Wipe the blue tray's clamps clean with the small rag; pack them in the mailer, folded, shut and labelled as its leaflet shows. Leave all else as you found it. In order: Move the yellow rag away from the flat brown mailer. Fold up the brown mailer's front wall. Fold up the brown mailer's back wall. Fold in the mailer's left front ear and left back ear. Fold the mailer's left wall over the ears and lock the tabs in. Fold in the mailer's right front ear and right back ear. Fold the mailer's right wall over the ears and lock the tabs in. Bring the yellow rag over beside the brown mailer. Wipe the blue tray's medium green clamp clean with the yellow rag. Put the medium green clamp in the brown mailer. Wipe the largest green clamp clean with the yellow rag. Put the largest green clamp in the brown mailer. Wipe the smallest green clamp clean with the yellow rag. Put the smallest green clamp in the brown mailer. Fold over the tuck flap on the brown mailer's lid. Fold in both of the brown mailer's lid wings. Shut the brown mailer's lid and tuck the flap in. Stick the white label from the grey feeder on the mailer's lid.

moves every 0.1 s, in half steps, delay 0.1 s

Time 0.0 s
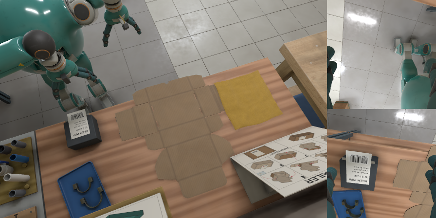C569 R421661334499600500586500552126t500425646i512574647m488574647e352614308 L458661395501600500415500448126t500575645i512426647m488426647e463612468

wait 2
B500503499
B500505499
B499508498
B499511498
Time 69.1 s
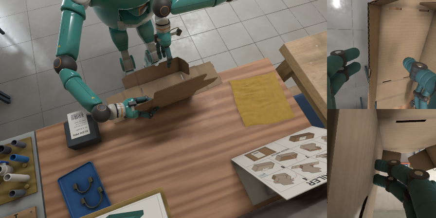C569 R492700335586539534462502593000t500481643i512497642m488493641e394683371 L501689385509594467538467414062t500540645i512461647m488462647e564638434

L451546459
L472538460
L491528464
L500516478
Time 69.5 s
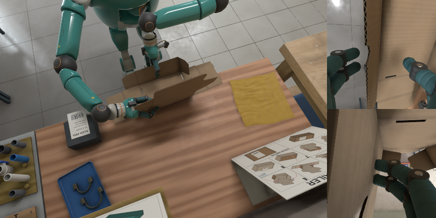C569 R492700335586539534462502593000t500481643i512497642m488493641e394683371 L490698376509594467538467414062t500540645i512461647m488462647e553643425

hold
hold
hold
hold
hold
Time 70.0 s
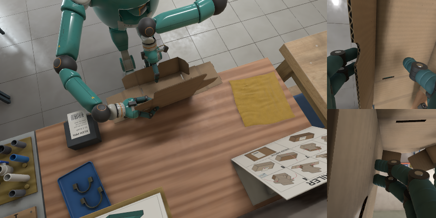C569 R492700335586539534462502593000t500481643i512497642m488493641e394683371 L490700373509594467538466414062t500540645i512461647m488462647e553644424

L501500497
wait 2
L502500499
hold
L503502496
L503502488
L506502477
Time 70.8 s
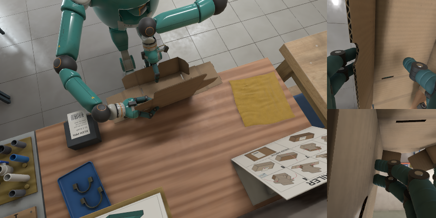C569 R492700335586539534462502593000t500481643i512497642m488493641e394683371 L491700373508594467538466414062t500540645i512461647m488462647e553644424

L508504471
L508504471
R501534506497498504500 L508502471
R501532506491498500500 L509502473497500499500
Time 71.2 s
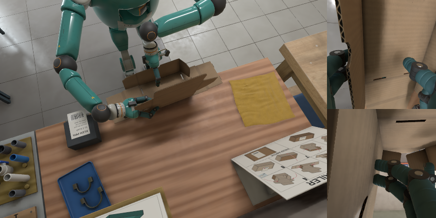C569 R492700335586539534462502593000t500481643i512497642m488493641e394683371 L492700367508594467538467414063t500540645i512460647m488460647e552645424

R504532498491498500500 L512504474i500502500
R508532489494498501500 L514504473
R512532483495498503500 L519504471i500505500m500505499
R511534481497500504500 L519506471i500507500m500507499
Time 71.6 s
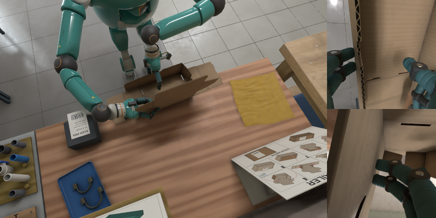C569 R493700333587539531462511592000t500481643i512498642m488492641e394684371 L494700363508594467538466414067t500540645i512456646m488456647e551646423

R508534480497500504500 L518506473i500508500m500508499
R507534483 L517506476i500509500m500509500
R504534489500500504500 L514504482i500510500m500509500
Lm500509500
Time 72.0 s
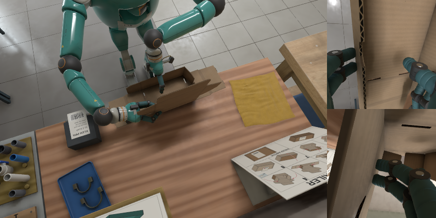C569 R495700329587539530462514592000t500481643i512499643m488492641e399683370 L496700359508594467538466414066t500540645i512457646m488458646e551646423

Li500510500
Li500510500m500510500
R499534503 Li500511500m500510500
R496534506 Li500511500m500511500
R495534512 Li500512500m500511500
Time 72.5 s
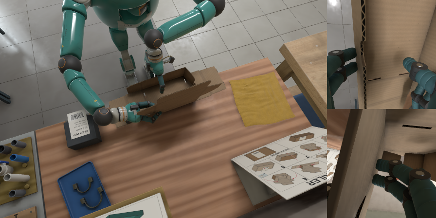C569 R495700329587539530463514592000t500481643i512499643m488492641e399683370 L497700359508594467538467414065t500540645i512459647m488459646e551646423

R494536514 Lm500511500
R493536512 Lm500512499
R495536509 L505504488i500512499
Li500512499
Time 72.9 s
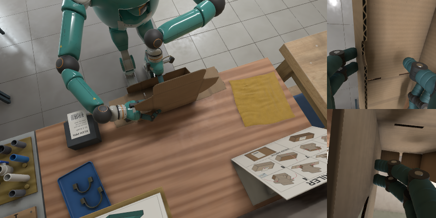C569 R494700331588539529463515592000t500481643i512497642m488493641e396684371 L497700360508594467538467414064t500540645i512459647m488459647e551646423

Li500512499m500512499
Li500512499
Lm500512499
Li500513499
L505502491
L499500503m500513499
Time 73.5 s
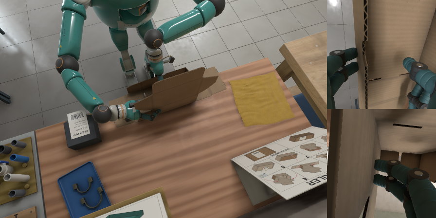C569 R494700331588538529463515592000t500481643i512497642m488493641e396684371 L497700360508594467538467413063t500540645i512460647m488460647e551646423

L494496519497500499500
L492492533m500509499e514484511
R497536504 L494486543500502500500i500504499m500504499
L516470546i500494500m500495500
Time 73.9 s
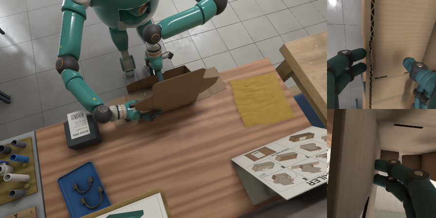C569 R494700331588538529463515592000t500481643i512497642m488493641e396684371 L495699365509594466537465414052t500540645i512471646m488471646e553645424

L542454544i500490501m500491501
L560448546i500491501m500491501
L569452546
L583470546i500497500m500497500
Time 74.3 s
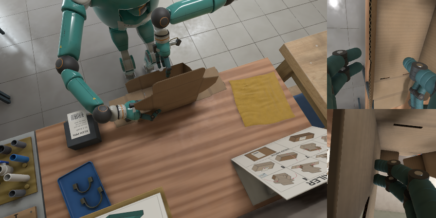C569 R494700331588538529463515592000t500481643i512497642m488493641e396684371 L505689376508594466537465414060t500540645i512463647m488463647e562639432

L594488543e571492581
L601498542i500499500
L602502541
L602506539500500504500
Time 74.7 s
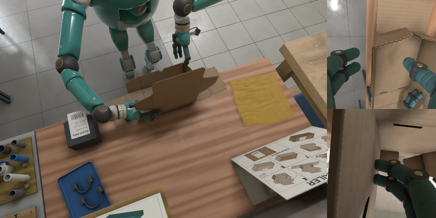C569 R494700331588538529463515592000t500481643i512497642m488493641e396684371 L525686386508594466537466414062t500540645i512461647m488461647e577637449

L596512538500500509500
L584522535498502519500
L571530528497502526500
L562534523495502531500
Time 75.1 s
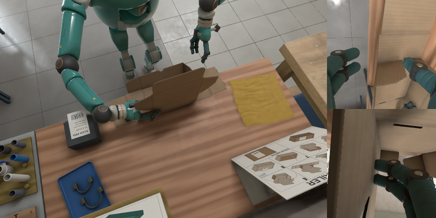C569 R494700331588538529463515592000t500481643i512497642m488493641e396684371 L545689394498594465539468414062t500540645i512461647m488461647e589640472

L557536521494502534500
L555536522494502534500
L555538522495502531500
L554538520495502531500
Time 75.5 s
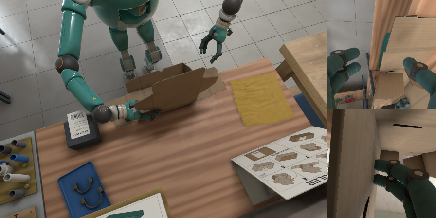C569 R494700331588538529463515592000t500481643i512497642m488493641e396684371 L558697400472588461545477414062t500540645i512461647m488461646e592642495

L554538520493502532500
L546534517494502529500
L536526514497502521500
L521514506499502512500
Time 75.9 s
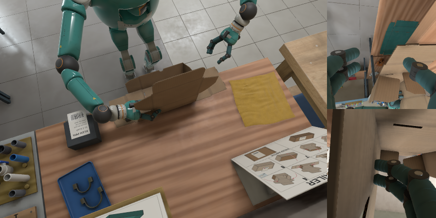C569 R494700331588538529463515592000t500481643i512497642m488493641e396684371 L568704404453578458548483414062t500540645i512461647m488461646e592643501

hold
hold
L499502498500500500500
hold
L502512499t500508500i500492500m500491500
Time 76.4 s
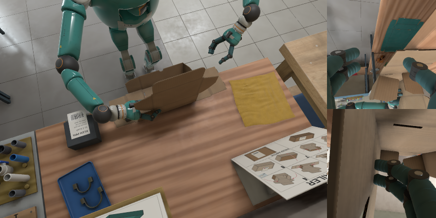C569 R494700331588538529463515592000t500481643i512497642m488493641e396684371 L569704405452577458548484414062t500540645i512461647m488461646e592644501

L504532500499502503500t500517500i500483500m500483500
L505548502t500517500i500482500m500482500
L507556501499500503500e503512488
L504554500499500503500e503512488
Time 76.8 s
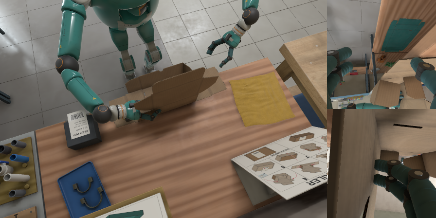C569 R494700331588538529463515592000t500481643i512497642m488493641e396684371 L569710405451576458548484414090t500554646i512447647m488447647e592645500

L496548497499502503500e503512488
L487534495e503512488
L477512489
L470500488
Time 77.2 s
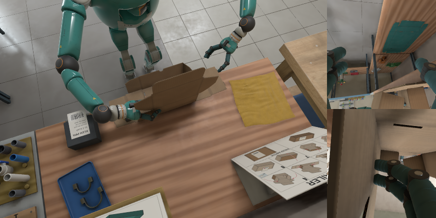C569 R494700331588538529463515592000t500481643i512497642m488493641e396684371 L568720405449575458547484413100t500559646i512442647m488442647e593648497

L466496485
L469490486501500502500
L474480488499500503500
L480466492498498501500
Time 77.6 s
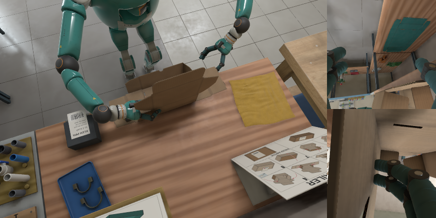C569 R494700331588538529463515592000t500481643i512497642m488493641e396684371 L562719402449575458548484413100t500559646i512442647m488442647e593648496

L485450496497498499500
L484440494495496498500
L480438490493492495500t500501500
L472440485491490491500
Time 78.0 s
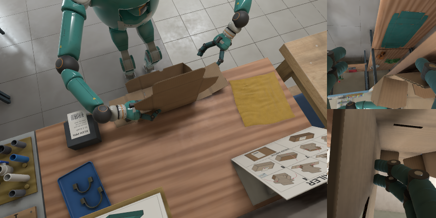C569 R494700331588538529463515592000t500481643i512497642m488493641e396684371 L558709402450574455549482415100t500559645i512442647m488442647e592645499

L467444483493490490500
L462448481493488490500
L456454479493486490500
L453460476493484490500
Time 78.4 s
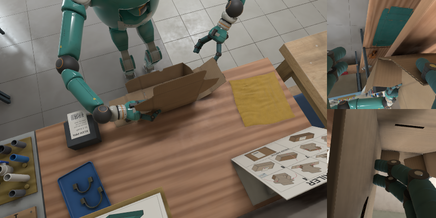C569 R494700331588538529463515592000t500481643i512497642m488493641e396684371 L551696398459574447555473421101t500559646i512442647m488442647e591641501

L449466474492484488500
L447476473491488482500
L447490473486494476500
L450500471485498474500t500499500e497504435
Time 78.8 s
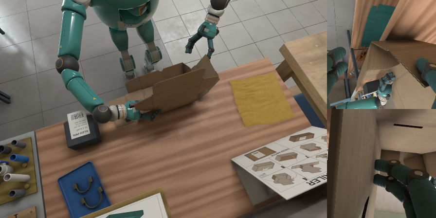C569 R494700331588538529463515592000t500481643i512497642m488493641e396684371 L540688393474574438560462429101t500560645i512442647m488442647e592641494

L452504470485498474500e495508427
L462504463487494478500
L476504456494490487500
L491504453500490496500t500499500
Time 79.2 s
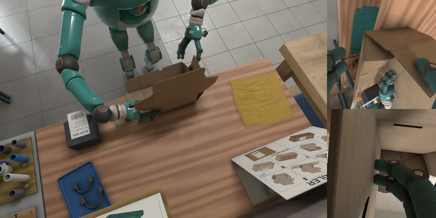C569 R494700331588538529463515592000t500481643i512497642m488493641e396684371 L529688386491570429553443437100t500559645i512442647m488442647e590644474

L501502453502492499500
L507500454502496499500
L507500459502496499500m500501500
L505502469503496501500
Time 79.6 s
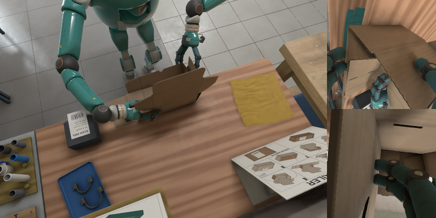C569 R494700331588538529463515592000t500481643i512497642m488493641e396684371 L529688377495571429555443439100t500559645i512442647m488441646e588646467

hold
L502502495m500502500
hold
Lt500501501
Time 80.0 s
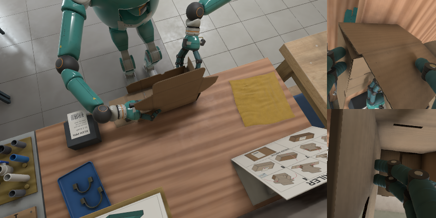C569 R494700331588538529463515592000t500481643i512497642m488493641e396684371 L530688374496571430557444439100t500558645i512442647m488441646e587646465

L498502492505504496500m500503501
L492500484514508491500t500501500
L487498478518510487500e479482457
L484498477522512485500e470476448
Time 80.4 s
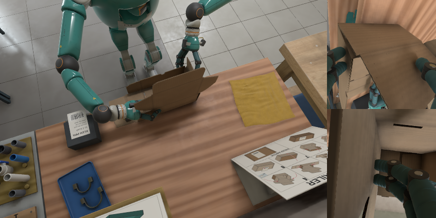C569 R494700331588538529463515592000t500481643i512497642m488493641e396684371 L529688373496575433553445435101t500559646i512442647m488441646e586646462

L480500477525514483500
L478506477525514483500i500501500
L477512480524514486500
L480516483525516488500i500502500
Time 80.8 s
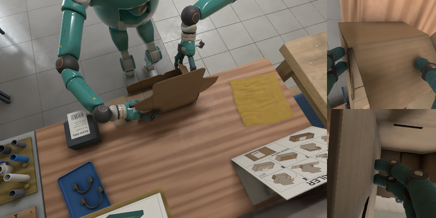C569 R494700331588538529463515592000t500481643i512497642m488493641e396684371 L525688369500585447540452422101t500559646i512441647m488442647e579642451

L485520483523516489500
L488522484522516491500
L492518488517512494500i500503500m500502500
L496510493t500499500
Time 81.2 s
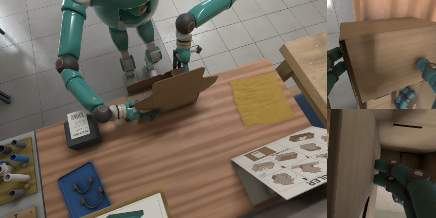C569 R494700331588538529463515592000t500481643i512497642m488493641e396684371 L522691366503593464526465410102t500560645i512440646m488442647e571641440

Li500504501
hold
Li500504501
L500504500503508501500t500491500i500502501
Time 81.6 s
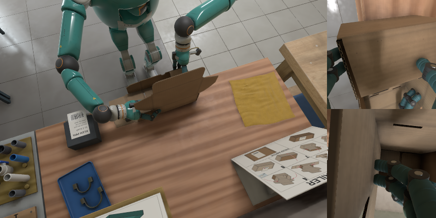C569 R494700332588538529463515592000t500481643i512497642m488493641e396684371 L522692366503594466525466409101t500560645i512441646m488443647e571641440

L504502509504520503500t500495501i500505501m500503500
L510500515505528502500t500487501i500511501m500510501
L511500519505532502500t500480501i500518501m500516501
L511500517505536502500t500478500i500517501m500516501
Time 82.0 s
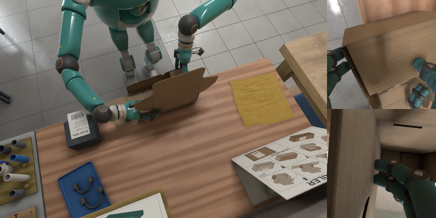C569 R494700331588538529463515592000t500481643i512497642m488493641e396684371 L522691370496595468508469405082t500549646i512449647m488452647e574642443

L511502514504536498500t500481498i500517499m500515499
L513502509501536497500t500484497i500516498m500512498
L513502509501536497500t500490498m500509498
L513502509500536496500t500489498i500515498m500511498
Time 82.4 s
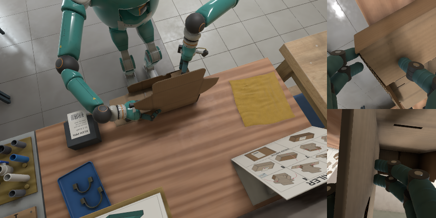C569 R494700331588538529463515592000t500481643i512497642m488493641e396684371 L524691373490595471484470406050t500531644i512462647m488467646e577643446

L513502509500536496500t500494499m500507499
L513502505499536494500t500497500i500509499m500504500
L513500500500534491500m500502501
L511500495500532487500t500500501i500504500m500500501e496492495
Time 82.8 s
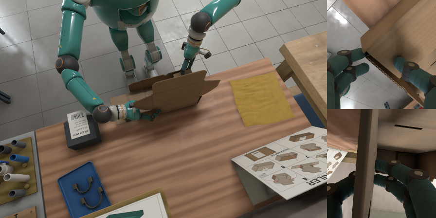C569 R494700331588538529463515592000t500481643i512497642m488493641e396684371 L527691375486596474456471415037t500526644i512470646m488475646e579644449

L510498488498532483500t500501501e489490487
L510498484499532480500i500503500m500499500e489492486
L510498484499530480500t500502500e488494484
L507496483499530480500t500502500i500503499m500498500e485490483
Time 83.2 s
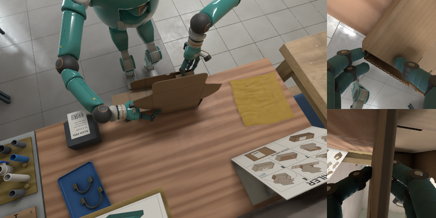C569 R494700331588538529463515592000t500481643i512497643m488493642e396684371 L529690373493597476436477427039t500527645i512468647m488475646e577643447

L507498483499532480500
L507496483499530480500i500505499
L507494483498528479500
L505492482501526475500
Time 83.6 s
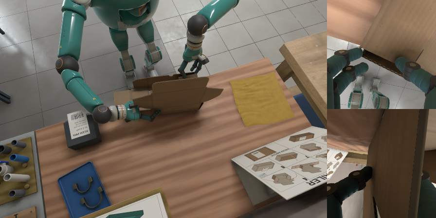C569 R494700331588538529463515592000t500481643i512498643m488493642e396684371 L532690371501597476419487443043t500529645i512465647m488473646e575641444

L501490479507524472500
L500494478508520471500
L499494480507516472500t500509501i500496500m500490501
L500498487504512480500t500505501i500497500m500494501
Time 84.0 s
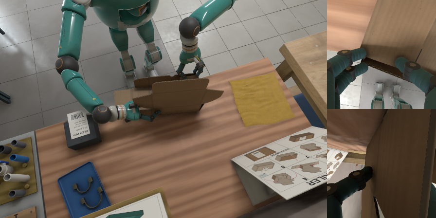C569 R494700331588538529464515592000t500481643i512498643m488493642e396684371 L532688367517596479410507457041t500529645i512470647m488473646e569638438

L501500493503506492500t500514501i500489500m500488500
L501502497t500521500i500486500m500485500
Lt500522499i500487500
Lt500517498
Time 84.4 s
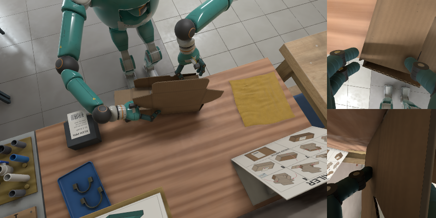C569 R494700331588538529464515592000t500481643i512498643m488493642e396684371 L533687366522595480409513461073t500547646i512457647m488457647e566637436

L501502497
Lt500504499
R501536511503496505500 Lt500499500
R499536512503494505500 Lt500497501
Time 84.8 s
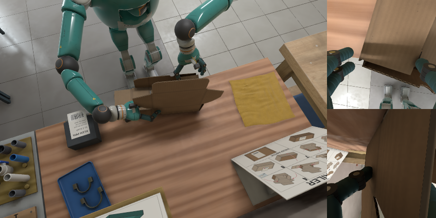C569 R494700331588538529464515592000t500481643i512498643m488493642e396684371 L533687366522595480409513461089t500558644i512452647m488453647e566637436

Lt500496501
L502502499t500495501
L500502500t500494501
R501536511 L500502500500498500500t500493501
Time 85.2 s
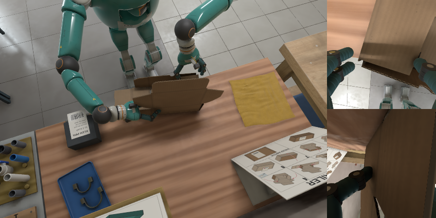C569 R494700331588538530462515591000t500481643i512498643m488493642e396684371 L532687366522595479409513461086t500555645i512452647m488453647e566637436

Lt500494501
Lt500495500
Lt500496500
Lt500496500
L504504498500504500500
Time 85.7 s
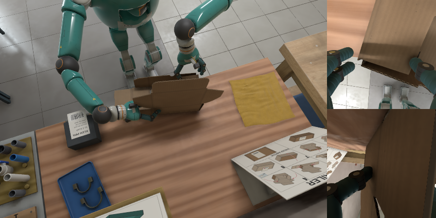C569 R494700331588538529463515591000t500481643i512498643m488493642e396684371 L532687366522595479409513460080t500550646i512452647m488453647e566637436

L506504495500514500500t500496500
L511504490500524500500
L512504488498528501500
R500536509 L514504487497530504500
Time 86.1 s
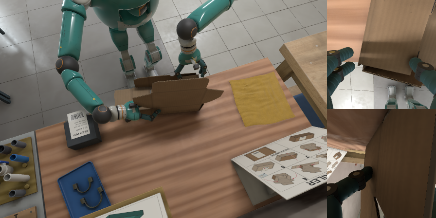C569 R494700331588538530463515591000t500481643i512498643m488493642e396684371 L533687365519595476405512472080t500550645i512452647m488453647e567638437

L514506489495526509500
L514510491494518519500
L512516492493514526500t500495500
L512516492493510528500
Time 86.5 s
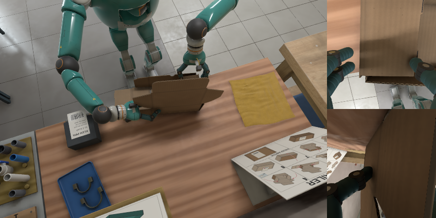C569 R494700331588538530462515591000t500481643i512498643m488493642e396684371 L535688363505595470401501489081t500550645i512452647m488453647e572641441

L512514492493508526500
L509512491494506521500
L508508494496502511500t500495500
hold
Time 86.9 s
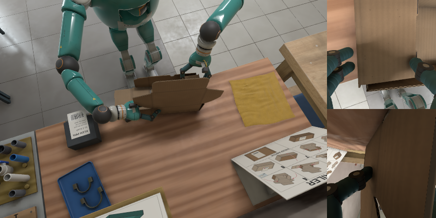C569 R494700331588538530462515591000t500481643i512498643m488493642e396684371 L535691361486593467401484495080t500550645i512452647m488453647e577646446

Lt500494500
hold
hold
hold
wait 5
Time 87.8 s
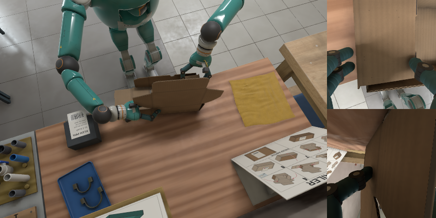C569 R494700331588538530462515591000t500481643i512498643m488493642e396684371 L535691361486593466401483495080t500549645i512452647m488453647e578647447

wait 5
Lt500495501
hold
hold
Lt500496500
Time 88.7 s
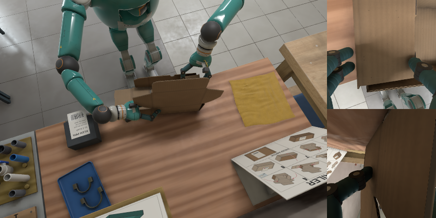C569 R494700331588538530462515591000t500481643i512498643m488493642e396684371 L535691361486593466401483495079t500548646i512452647m488453647e578647447

hold
hold
hold
Lt500497500
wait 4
Lt500497499
hold
hold
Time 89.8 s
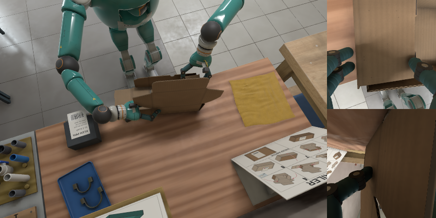C569 R494700331588538530462515591000t500481643i512498643m488493642e396684371 L536691361486593466401483495079t500549645i512452647m488453647e578647447

Lt500497500
hold
Lt500497500
hold
Lt500498501i500505500m500505500
L503504496499498498500t500499501i500511500m500511500
L504506494499498494500i500512500m500511500
L504506489498498492500t500495500i500499500m500499500
